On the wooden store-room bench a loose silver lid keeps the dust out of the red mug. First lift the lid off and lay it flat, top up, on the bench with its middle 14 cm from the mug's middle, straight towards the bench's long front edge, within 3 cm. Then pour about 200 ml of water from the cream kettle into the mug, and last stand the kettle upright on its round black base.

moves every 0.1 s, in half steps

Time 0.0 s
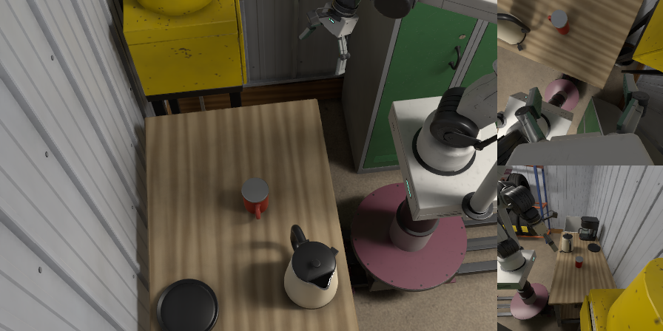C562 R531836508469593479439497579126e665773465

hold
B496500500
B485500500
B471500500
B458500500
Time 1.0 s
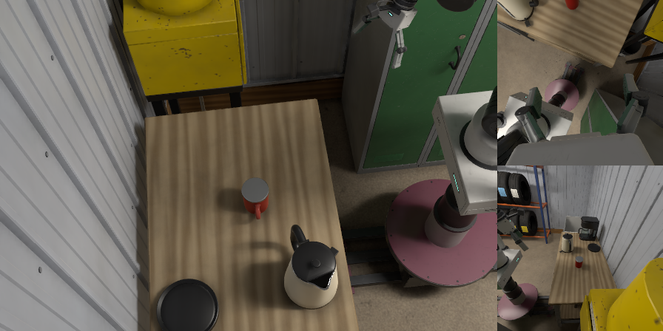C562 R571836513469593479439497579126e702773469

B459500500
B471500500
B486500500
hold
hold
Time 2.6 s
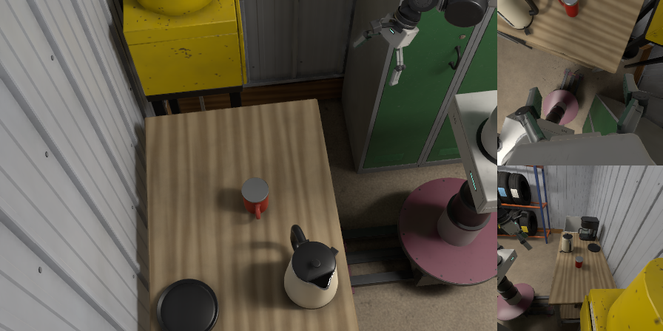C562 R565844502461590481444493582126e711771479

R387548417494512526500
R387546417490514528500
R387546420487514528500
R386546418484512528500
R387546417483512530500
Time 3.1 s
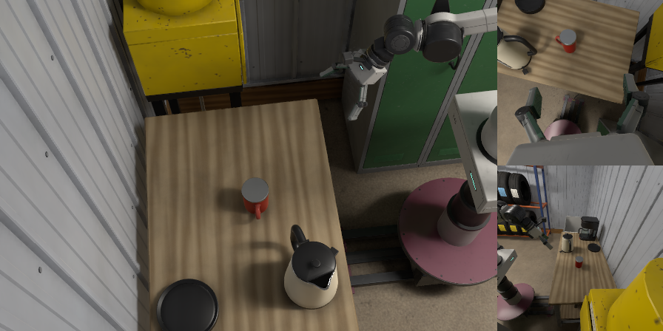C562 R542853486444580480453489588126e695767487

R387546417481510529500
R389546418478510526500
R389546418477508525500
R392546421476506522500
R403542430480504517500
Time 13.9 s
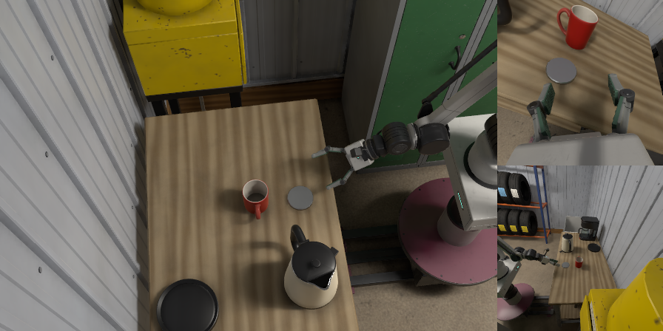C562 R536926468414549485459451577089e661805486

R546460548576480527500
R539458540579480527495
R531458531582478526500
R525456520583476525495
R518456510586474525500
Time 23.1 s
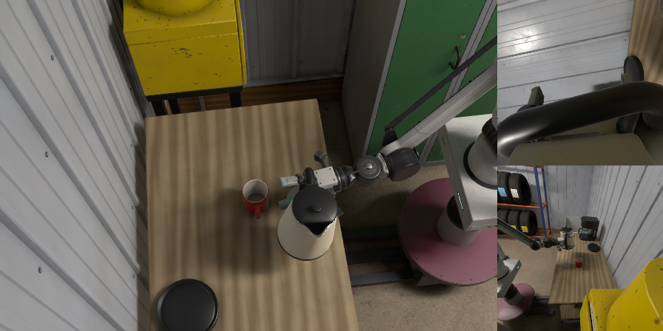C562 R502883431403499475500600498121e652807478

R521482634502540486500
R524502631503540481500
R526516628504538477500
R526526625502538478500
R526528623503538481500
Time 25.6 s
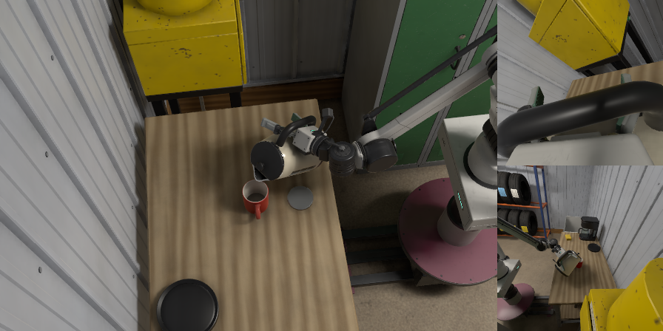C562 R502893494430521568565559548121e642810478

hold
R503496500
hold
R501496498495500496500
R498496493500500490500
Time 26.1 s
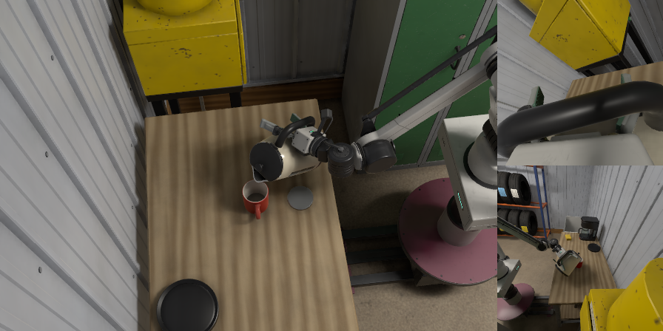C562 R501893494430521568565559548121e642810478

R493498486506498484500
R490498484508498481500
R489496485509500479500
R486492486511500481500
R484486484512500479500
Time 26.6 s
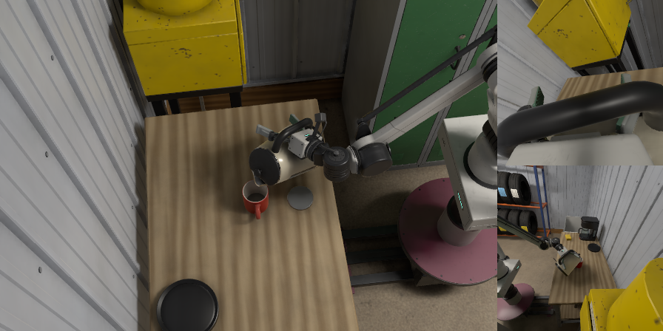C562 R499893491432523570571546554121e639811477

R486478483511500481500
R486472483511500481500
R489476485508500484500
R490480490506500487500
R494486492503500490500
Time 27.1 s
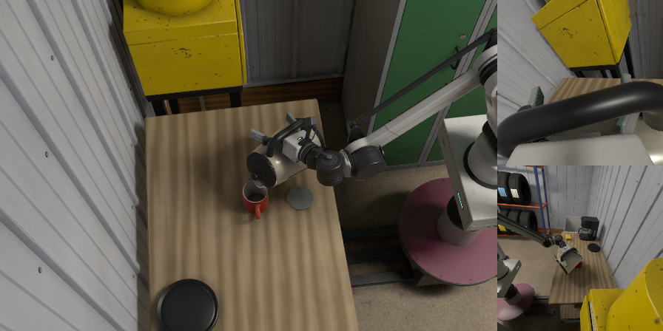C562 R495889488435523572575532558121e638812475

R494486492505500491500
R494486492503500490500
R494486492503500490500
hold
hold
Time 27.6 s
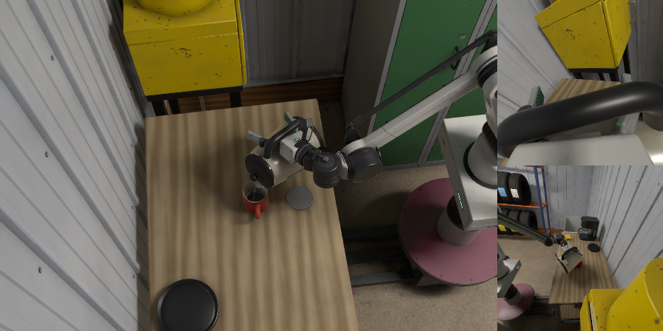C562 R494887486436522573577525559121e636812474

R501496498
hold
hold
hold
hold
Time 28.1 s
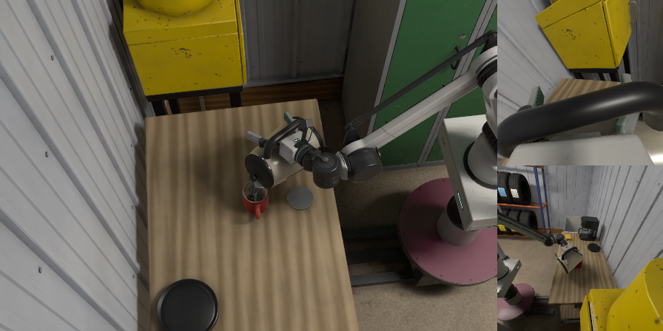C562 R494887486436522573577526559121e636812474

hold
hold
hold
hold
hold
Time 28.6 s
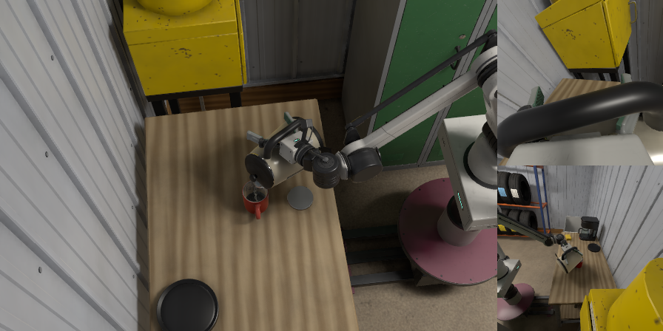C562 R494887486436522573577526559121e636812474

hold
R500492497501500493500
R497490495502502491500
R494488492503502490500
R494488492502500488500
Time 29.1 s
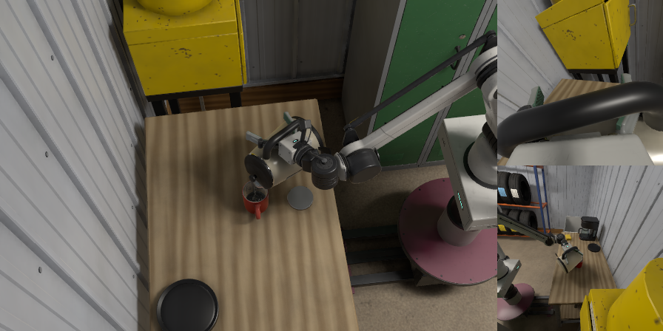C562 R493887485437522574577523559121e636813474

R497490495
hold
R501496498498500496500
hold
hold
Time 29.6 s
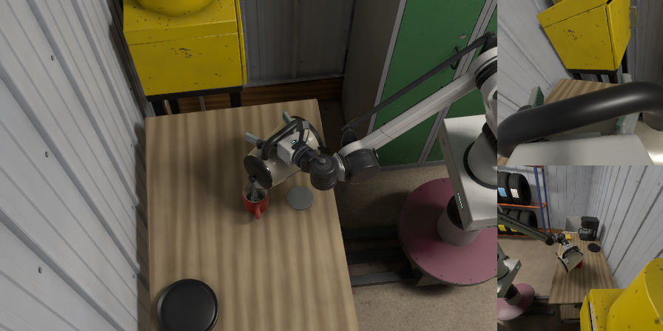C562 R492886485437522575578521560121e635813473

hold
hold
hold
hold
hold
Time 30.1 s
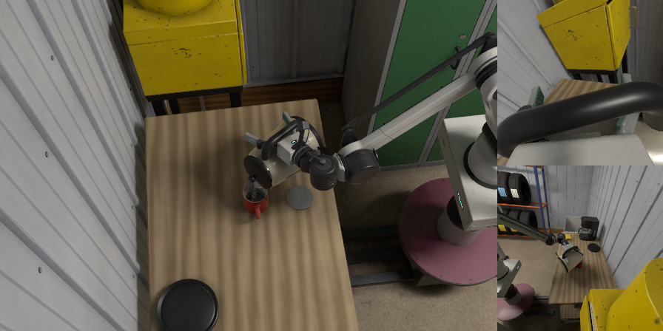C562 R492886485437522575578521560121e635813473

hold
hold
hold
R500494497498500493500
R498492496502500491500
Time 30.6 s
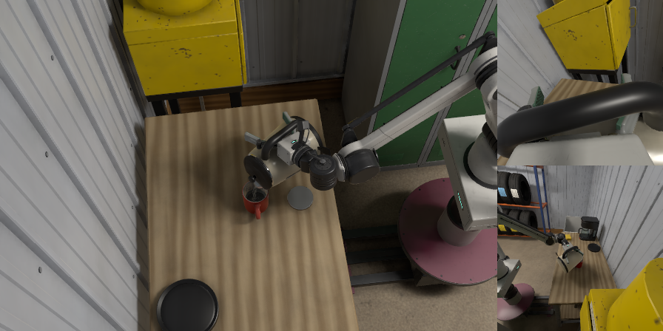C562 R492886485437522575578520560121e635813473

R497490495502500491500
R497490495502500491500
hold
hold
hold
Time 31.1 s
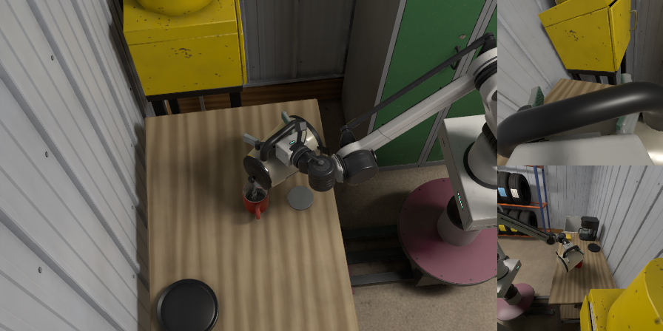C562 R491885484438522575578517560121e635813473

hold
hold
hold
hold
hold
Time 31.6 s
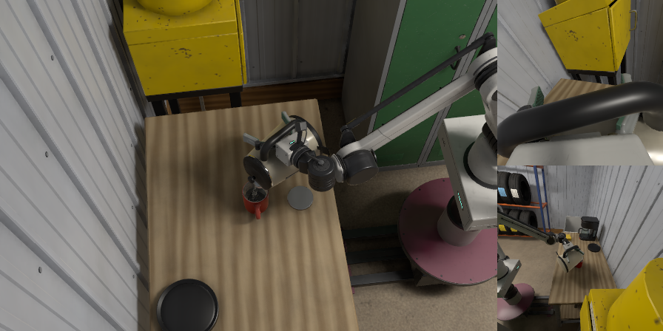C562 R492885484438522575578517560121e635813473

hold
hold
hold
hold
hold
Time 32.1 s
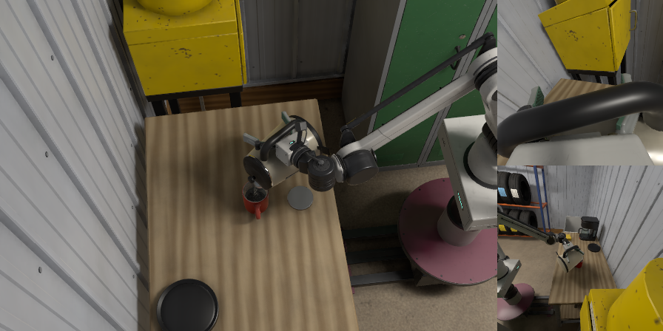C562 R492885484438522575578517560121e635813473

hold
hold
hold
hold
hold
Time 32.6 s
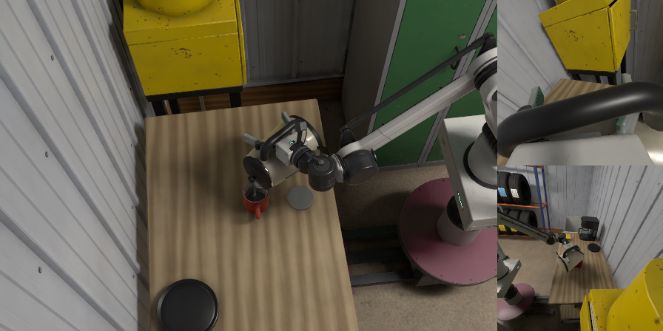C562 R492885484438522575578517560121e635813473

hold
hold
hold
R501496498
R498494496501500493500
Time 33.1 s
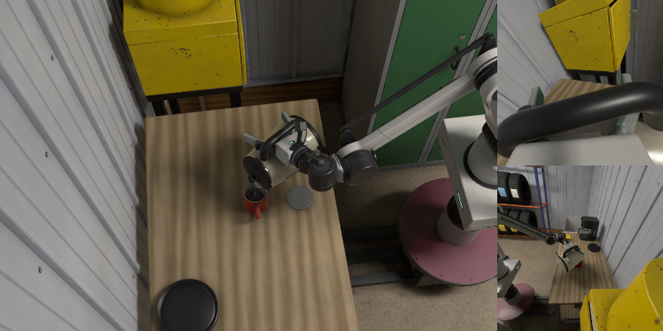C562 R492885484438522575578517560121e635813473

R497492495502500491500
R494490492503500490500
R497490495502500491500
R505500504494500498500
R517512514486500507500
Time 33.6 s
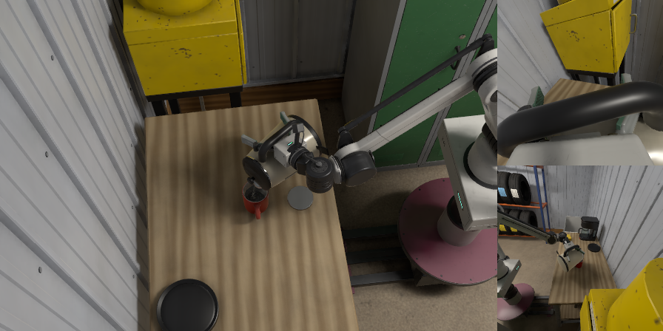C562 R491884483438522576579514560121e634814473

R528524526478500518500
R534532531471500523500
R536538532468500526500
R537536531467500524500
R534524528468500523500
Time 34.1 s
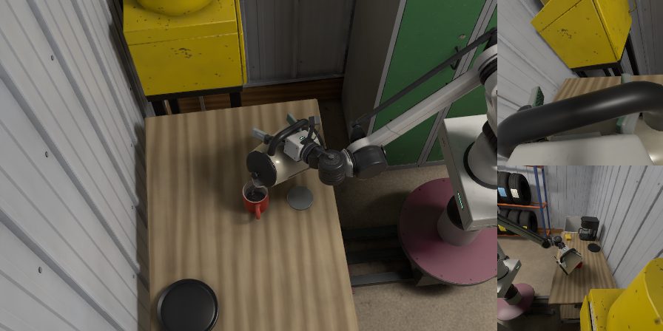C562 R497892489433522571572542555121e638811476

R529508524471500520500
R518498515480500512500
hold
hold
hold
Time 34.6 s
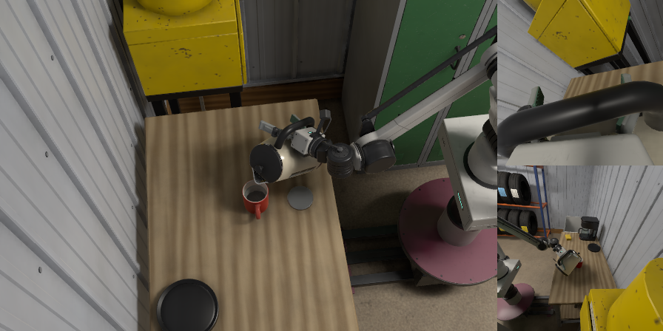C562 R501893493430523568566557549121e642810478

hold
hold
hold
hold
hold
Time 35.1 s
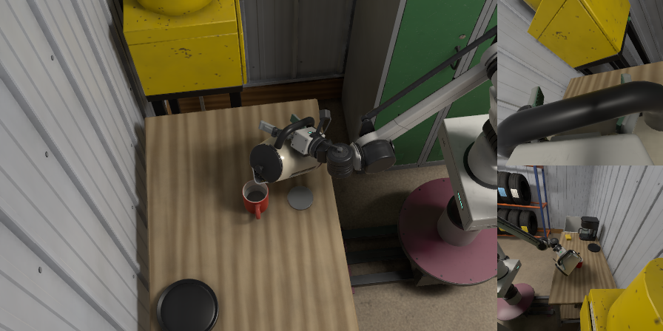C562 R501893493430523568567556549121e642810478

hold
hold
hold
hold
hold
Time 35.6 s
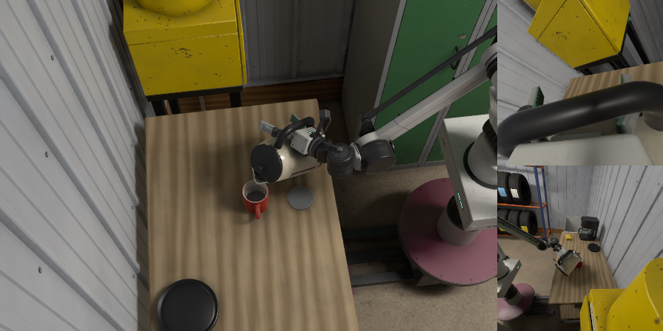C562 R501893493430523568567556549121e642810478

hold
hold
hold
hold
hold
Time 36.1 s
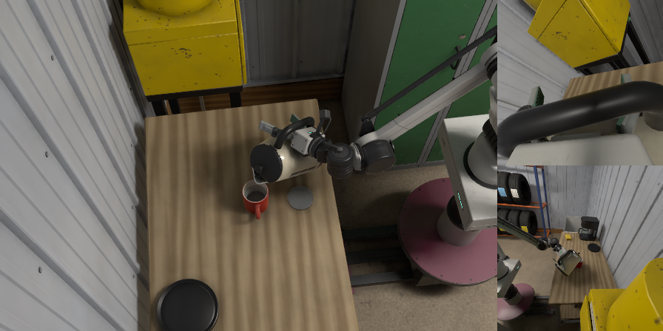C562 R501893493430523568567556549121e642810478

hold
hold
hold
hold
hold
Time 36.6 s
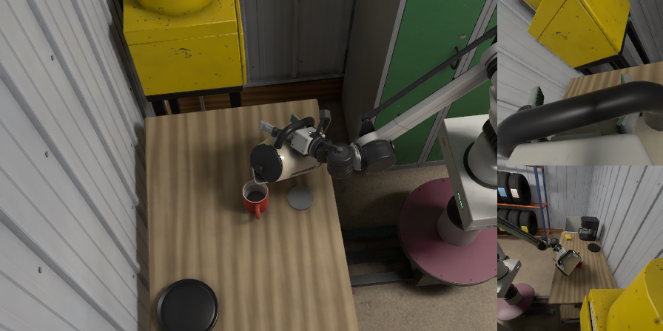C562 R501893493430523568567556549121e642810478

hold
hold
hold
hold
hold
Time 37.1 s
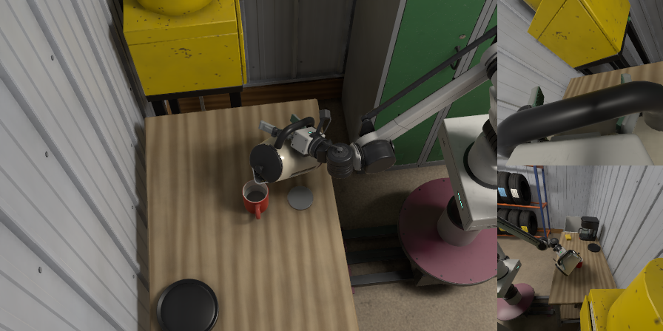C562 R501893493430523568567556549121e642810478

hold
hold
hold
hold
hold
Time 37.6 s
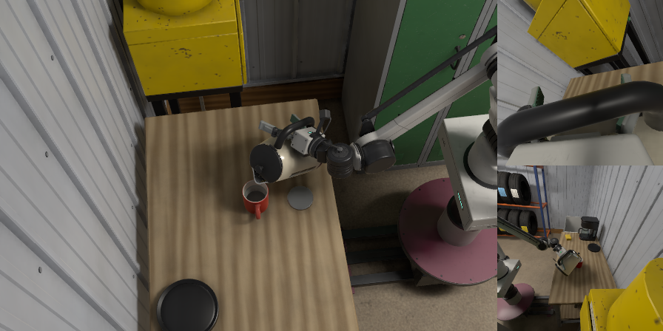C562 R501893493430523568567556549121e642810478

R511496509491500505500
R522496518483500512500
R531496528473500520500
R536494532470500524500
R536496535467500527500
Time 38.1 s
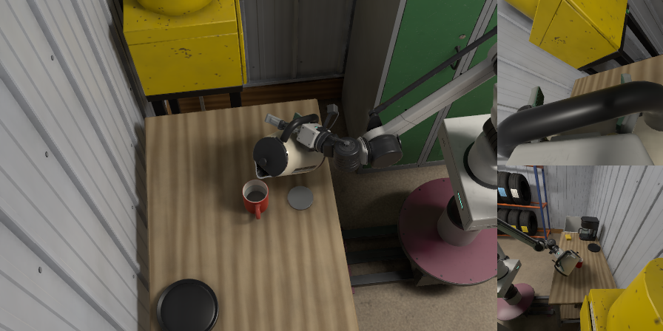C562 R505893497427522565558570541121e647808480

R537496536467502527500
R534496534467502527500
R533498530467502527500
R529498521466500529500
R524494509467500527500
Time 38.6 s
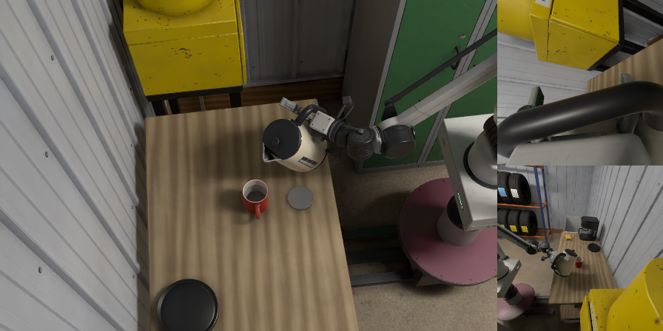C562 R512893504423519561539590522121e654806484

R511484481468498526500
R498474452470496524500
R482462418471494523500
R470458395472492521500
R458460382475492518500
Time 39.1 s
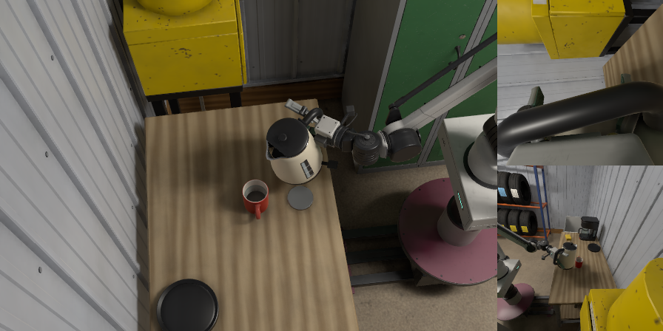C562 R511888492417514554519598503121e657805483

R447468376477494515500
R434478375483494512500
R427486378485494508500
R422492381489494507500
R421496382489496504500
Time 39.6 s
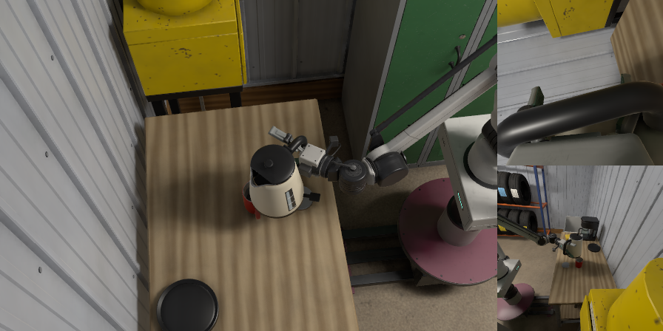C562 R496883465414512550509599493121e645809474

R418500383489496504500
R417502384490496502500
R417506390492496504500
R418510393493496502500
R418516398492496501500
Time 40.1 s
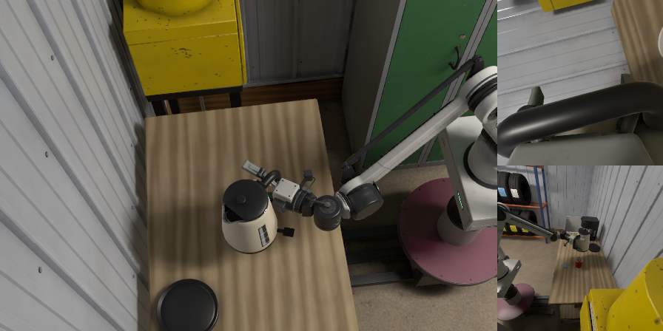C562 R477885439413510548506599491121e628819461

R417520403492496501500
R418526408
R418528411
R420532415
R419534420
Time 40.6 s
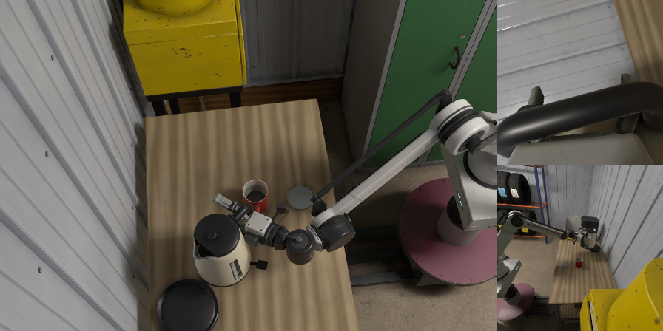C562 R458891418413510548505599490121e612835448

R420536421
R420534421
R422534422
R422536425
R431544435
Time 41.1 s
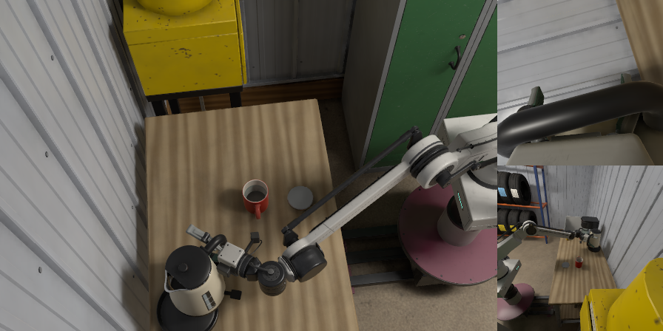C562 R440900399413510548506599489121e597859436

R445548447
R466546466
R483536483
R495520496
hold
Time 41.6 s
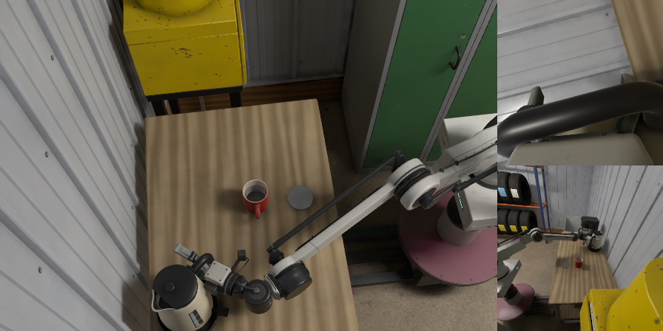C562 R432910392412510547506599490121e591876431

R502498501493498499500
hold
hold
hold
R500506500
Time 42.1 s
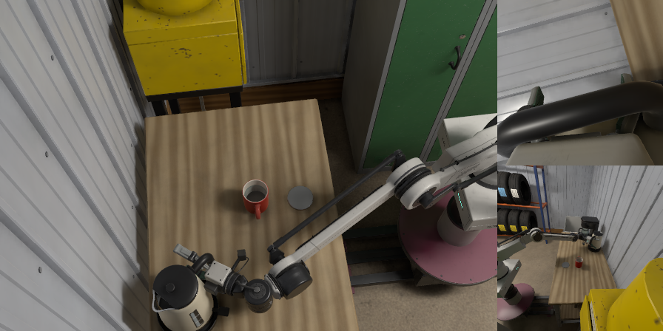C562 R432911392412510546506599490121e591876431

R501518498494500501500
R501526498
R504522498496500499500
R503516500497500500500
R503512500497500500500
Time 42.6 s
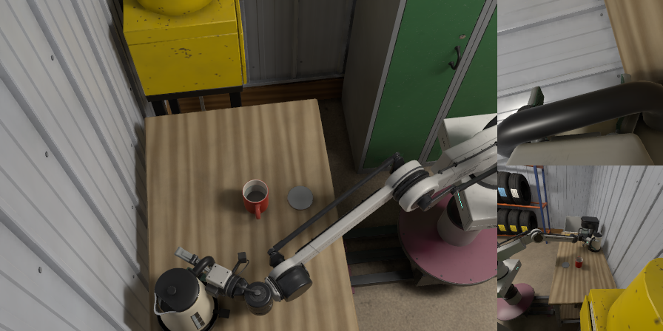C562 R432916392412509546505599491121e590878430

R502508501
hold
hold
hold
hold
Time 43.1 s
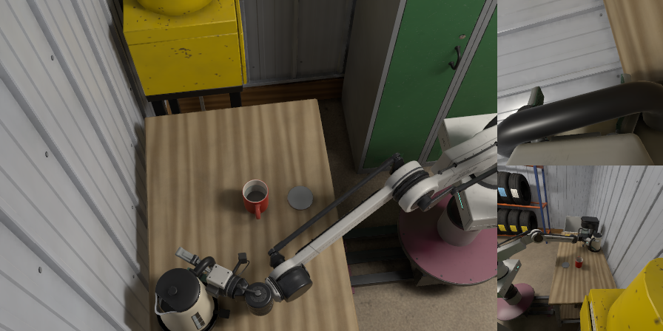C562 R432916392412508546505599491121e590879430

hold
R500504500497500497490
R500504500497500497490
R500502500498500499460
R500498500498500499467
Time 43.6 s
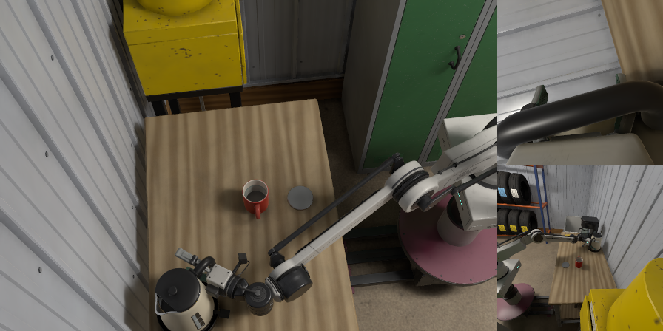C562 R432917392412509546505599490111e590879430

hold
hold
hold
hold
R500500500503500500472
